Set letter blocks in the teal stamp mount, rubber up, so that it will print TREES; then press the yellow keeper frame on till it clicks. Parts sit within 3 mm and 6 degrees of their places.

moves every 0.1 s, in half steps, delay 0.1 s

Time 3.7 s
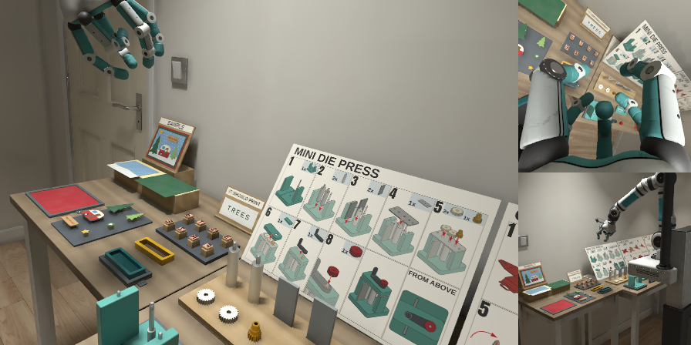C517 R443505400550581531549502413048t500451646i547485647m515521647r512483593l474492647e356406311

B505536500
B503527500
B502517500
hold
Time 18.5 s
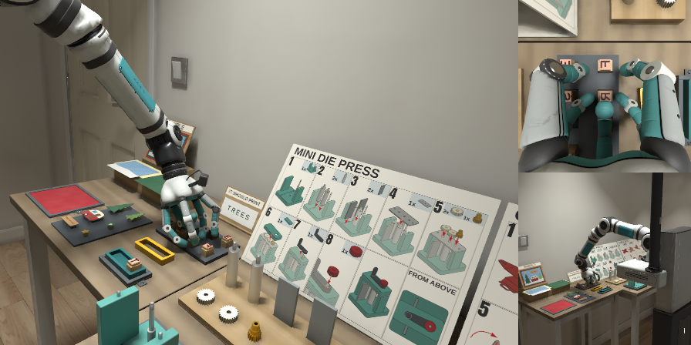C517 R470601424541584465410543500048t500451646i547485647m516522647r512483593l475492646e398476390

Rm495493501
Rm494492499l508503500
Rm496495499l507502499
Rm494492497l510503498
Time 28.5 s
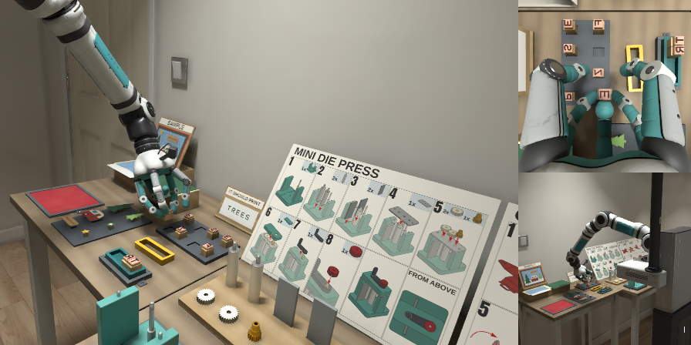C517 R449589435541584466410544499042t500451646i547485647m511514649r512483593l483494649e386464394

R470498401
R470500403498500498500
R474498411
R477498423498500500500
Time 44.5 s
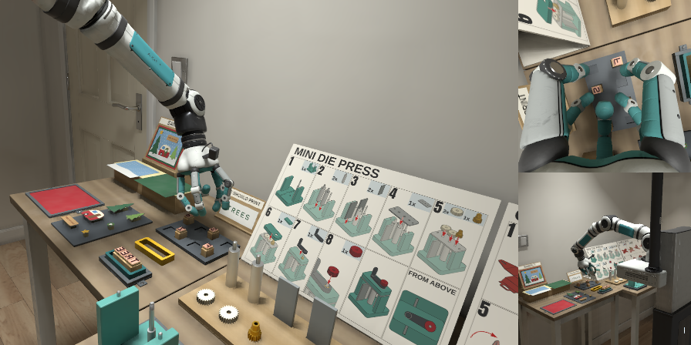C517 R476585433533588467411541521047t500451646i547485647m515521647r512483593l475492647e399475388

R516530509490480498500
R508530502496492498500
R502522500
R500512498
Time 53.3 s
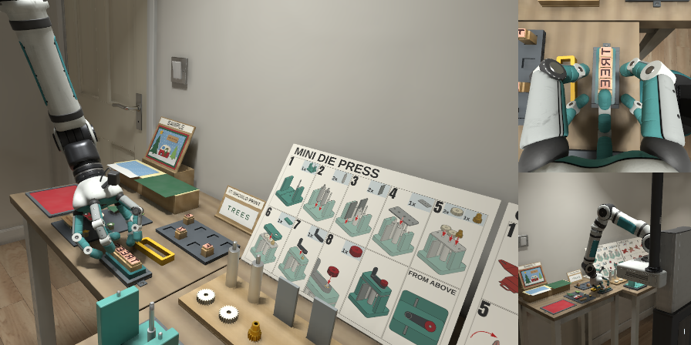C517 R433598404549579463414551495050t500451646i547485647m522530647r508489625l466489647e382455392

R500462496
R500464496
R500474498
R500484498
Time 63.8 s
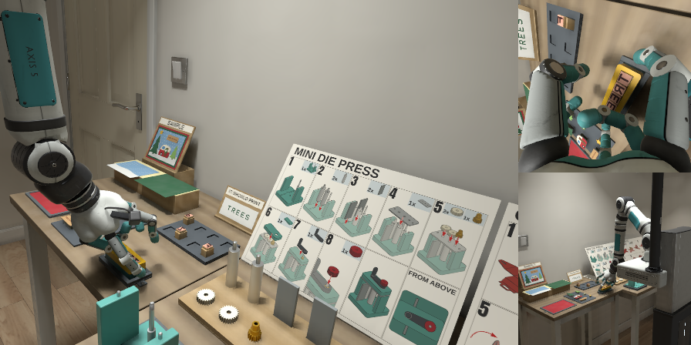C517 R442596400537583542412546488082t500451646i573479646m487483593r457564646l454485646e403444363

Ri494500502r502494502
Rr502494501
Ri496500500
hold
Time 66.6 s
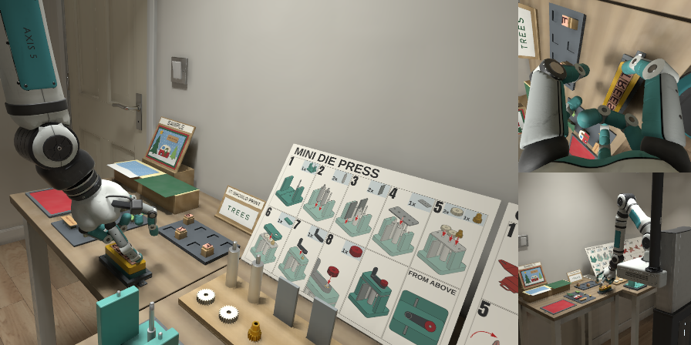C517 R441592400534585540411543486066t500451646i550483646m487483593r469543646l454485646e400439362

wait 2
R498504498
R498510498502498500500
R500512500
R500510498500500500500
R498508498
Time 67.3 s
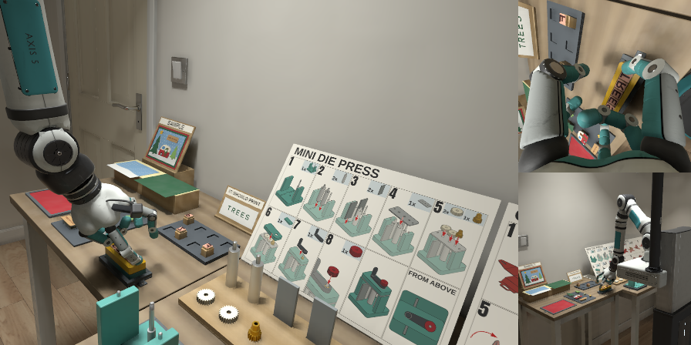C517 R441594400534585541411543486066t500451646i550483646m487483593r468543646l454485646e402441362

R498512498i502502501r502501501
R498514500i504504502r504503502
R500516500i506507503r506505503
Ri507510503r507507503
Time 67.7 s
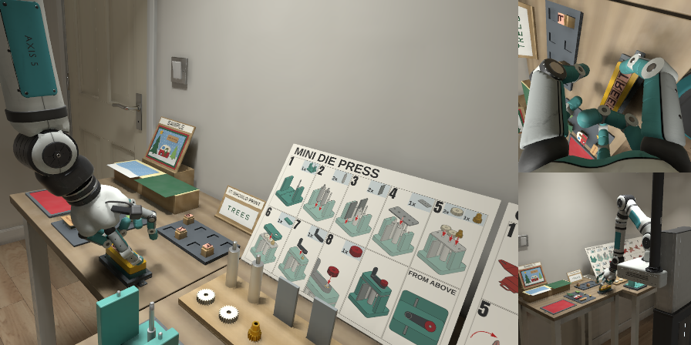C517 R441594400534585541411543486066t500451646i549481646m487483593r467541646l454485646e402442362

Ri509512502r508509503
R500518500
hold
R500520498
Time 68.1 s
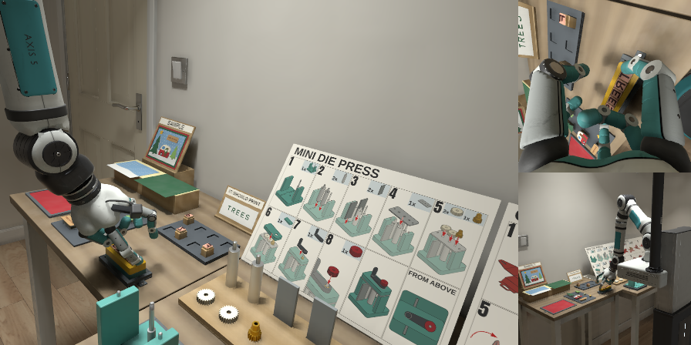C517 R441594400534585541411543486066t500451646i550483648m487483593r469542648l454485646e402441362

R500510498
R498500498
R496496498
R496496496i499494497r495500497
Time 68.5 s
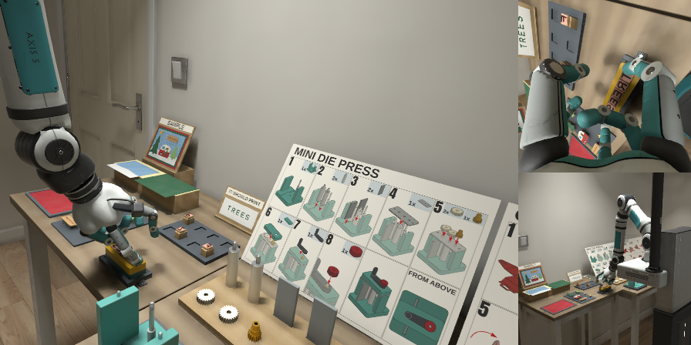C517 R442593400534585541411543486066t500451646i552487648m487483593r471545649l454485646e401441362

Ri500487496r487500496
R498498496i498487496r487499496
Ri499498500r499498499
Ri499505501r506498500
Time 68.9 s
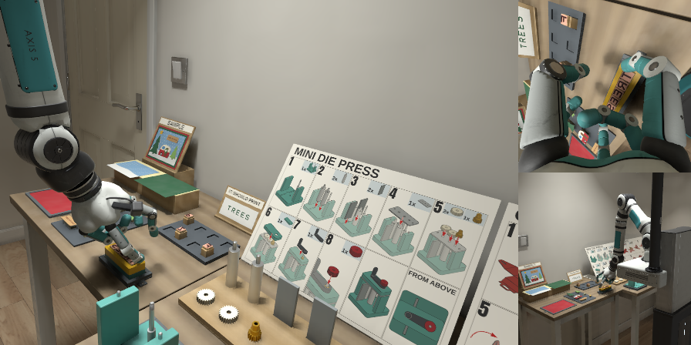C517 R441592400534585540411543486070t500451646i552478645m487483593r462545646l454485646e401440362

Ri513501502r497512501
Ri515499501
Ri514497500r493511500
hold
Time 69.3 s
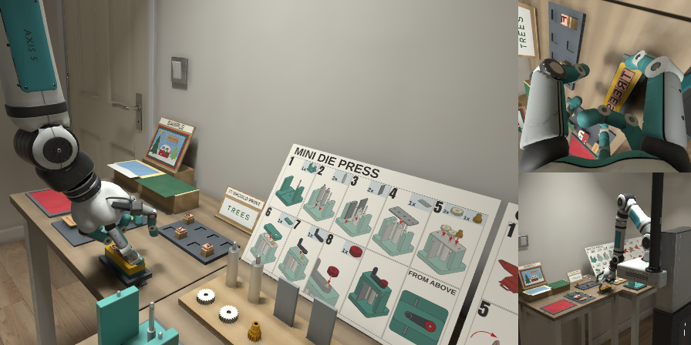C517 R441592400534585540411543486075t500451646i561479647m487483593r461553647l454485646e401440362

hold
hold
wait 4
R500510500
R502520502
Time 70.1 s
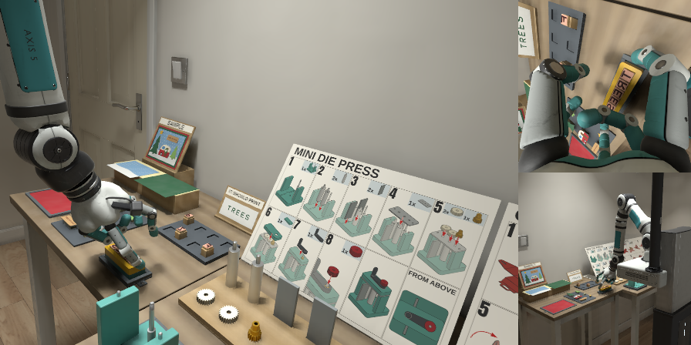C517 R441592400534585540411543486078t500451646i567478647m487483593r458557646l454485646e401440362

R502520502
R500512500
R500504498
hold
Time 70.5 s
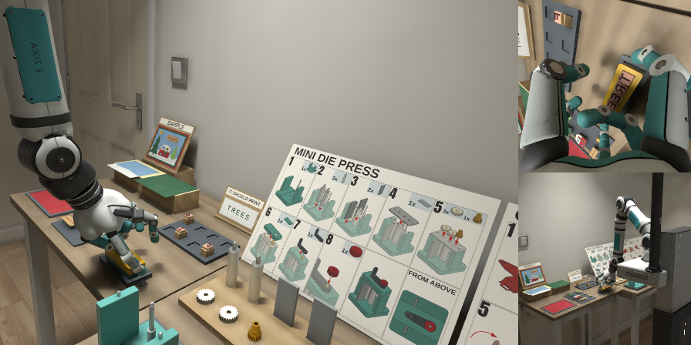C517 R442596400534585540411543486078t500451646i568478647m487483593r458557646l454485646e403444363

hold
hold
Ri485505500r510487500
hold
hold
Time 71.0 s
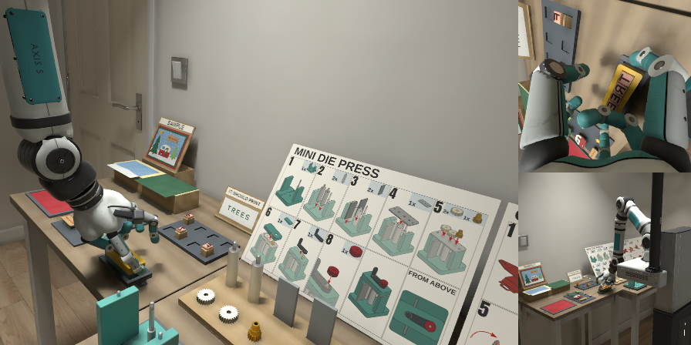C517 R442596400534585540411543486073t500451646i560480647m487483593r463551647l454485646e403444363

Ri491503500r505493500
Ri487505499r509490499
Ri482508498r512486498
Ri482509498r514486498
Ri482511498r515486498
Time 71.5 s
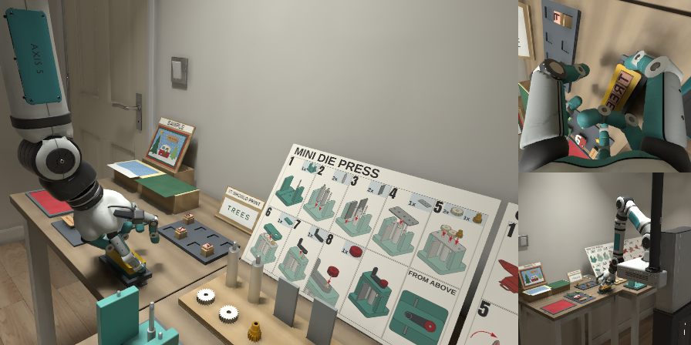C517 R442597400534585540411543486071t500451646i556480647m487483593r464548647l454485646e403444363

Ri483512498r517487498
hold
hold
R498496498
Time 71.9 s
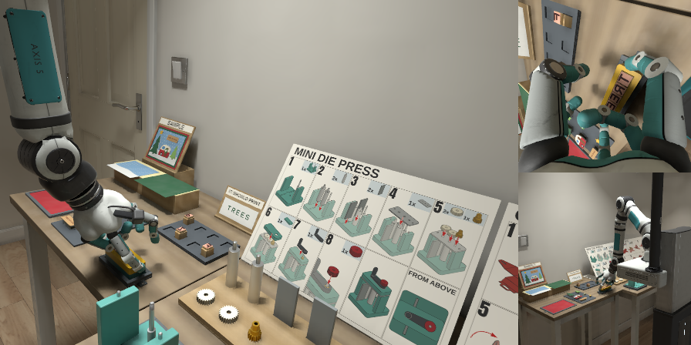C517 R442597400534585540411543486071t500451646i557481647m487483593r464548647l454485646e403444363

R498492498
R500492498
R500494498
hold
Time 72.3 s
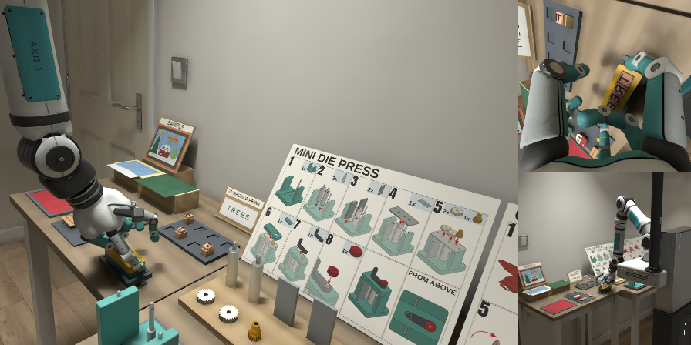C517 R442596400534585540411543486071t500451646i557482647m487483593r465549647l454485646e402443363

hold
hold
R498500498
R498502500
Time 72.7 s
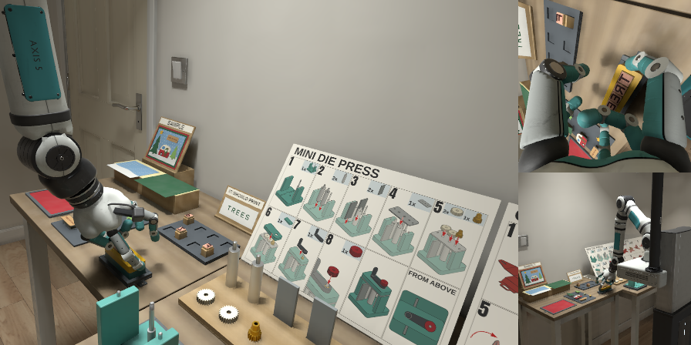C517 R442595400534585540411543486071t500451646i557482647m487483593r465549647l454485646e402443363

R500504500
R500504498
hold
hold
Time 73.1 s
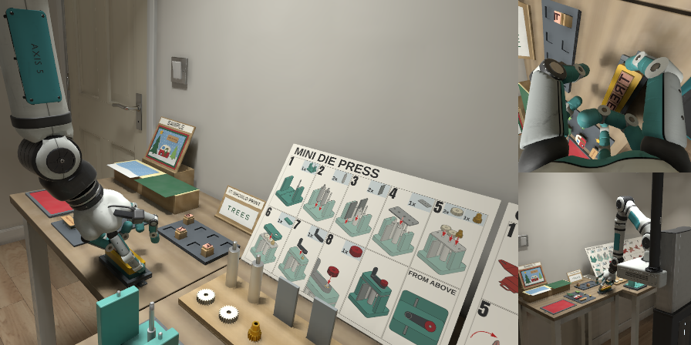C517 R442597401534585540411543486071t500451646i557482647m487483593r465549647l454485646e403444363

Ri514496500r492512500
Ri518494498r489515498
Ri520494497r488517497
Ri508497499r495507499
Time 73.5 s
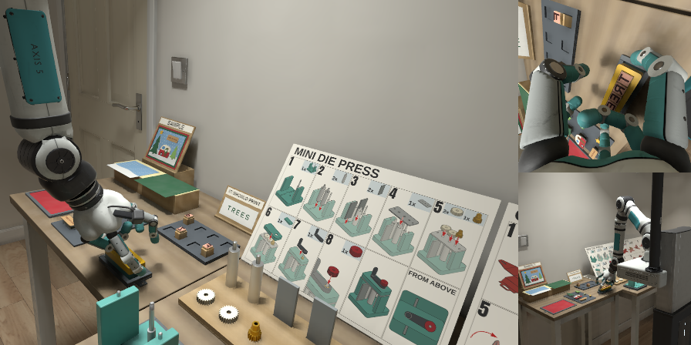C517 R442597400534585540411543486079t500451646i570478647m487483593r457559646l454485646e403444363

Ri498500501r501498501
Ri493502501r504494501
hold
hold
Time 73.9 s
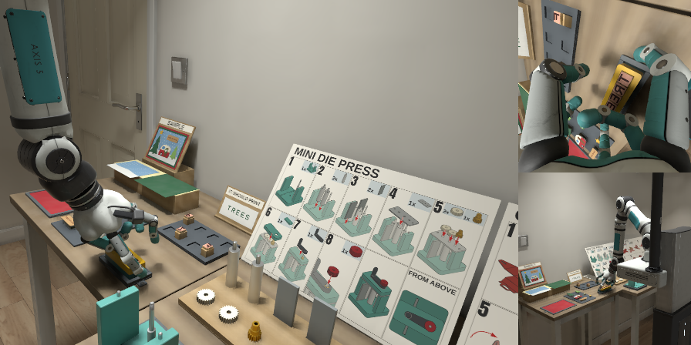C517 R442597400534585540411543486080t500451646i570477646m487483593r457560646l454485646e403444363

hold
R500480498
R498462496
R490448490502500498500
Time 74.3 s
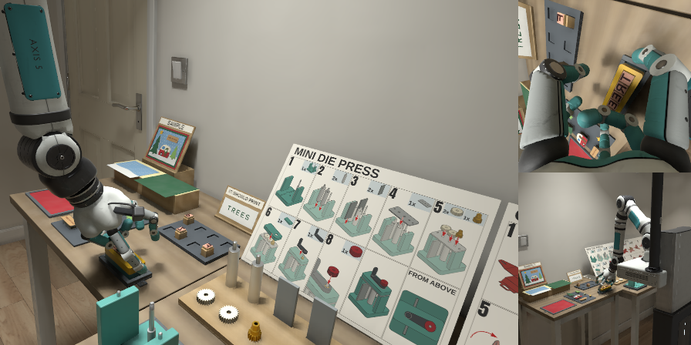C517 R442594401534585541411543486079t500451646i569478646m487483593r458558646l454485646e402442363

R485440483502502496500
R485440481502502496500
R483448481504502496500
R489466486
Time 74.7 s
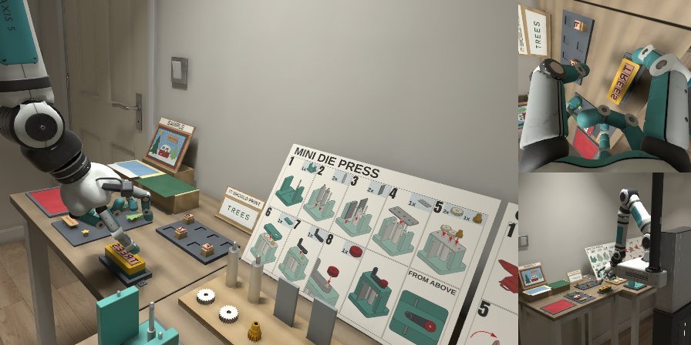C517 R439581397537583542412545488079t500451646i569478646m487483593r458558646l454485646e395432358

R494482490502500498500
R498492496
R498496498
hold
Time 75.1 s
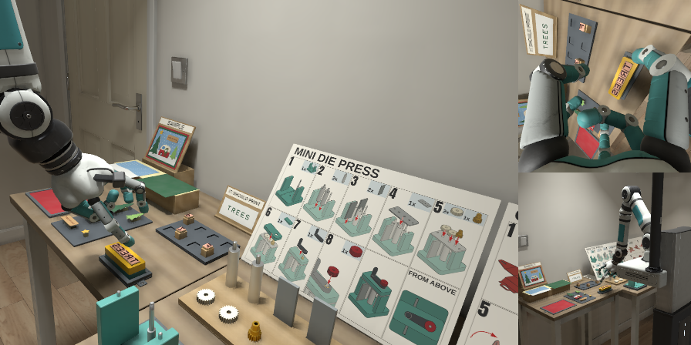C517 R438578396538582543412547488079t500451646i569478646m487483593r458558646l454485646e392428355

hold
hold
hold
hold
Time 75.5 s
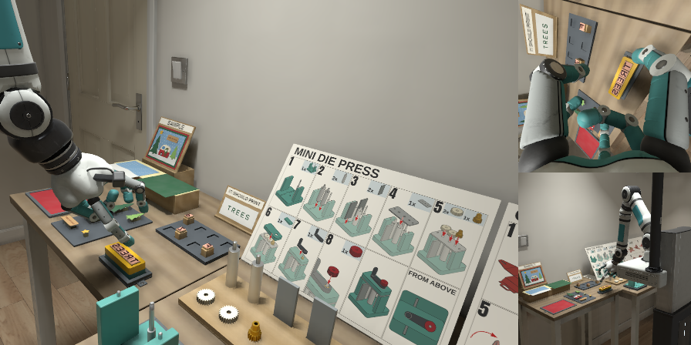C517 R438578396538582543412547488079t500451646i569478646m487483593r458558646l454485646e392428355

hold
hold
hold
hold
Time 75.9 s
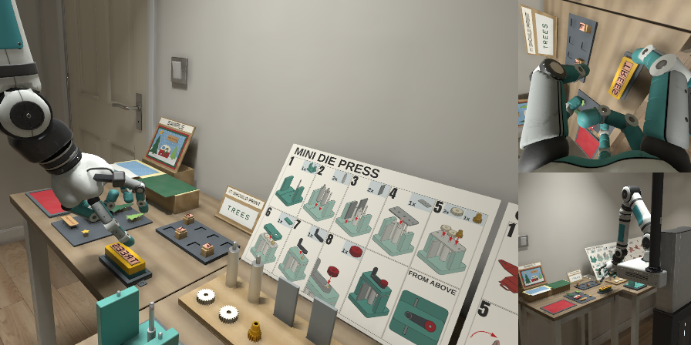C517 R438578396538582543412547488079t500451646i569478646m487483593r458558646l454485646e392428355

done
